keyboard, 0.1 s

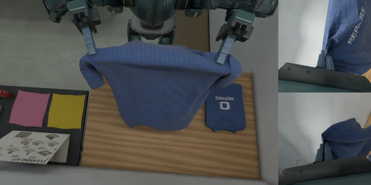R -137 433 216, 27 19 -95, -6 98 18, 3. L 222 438 189, -39 20 -90, 8 98 18, 4. Base. Camera 2018, -1 98 22, 100 1 0

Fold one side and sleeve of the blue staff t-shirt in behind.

R> w3 x3 L> r1 w3 x4
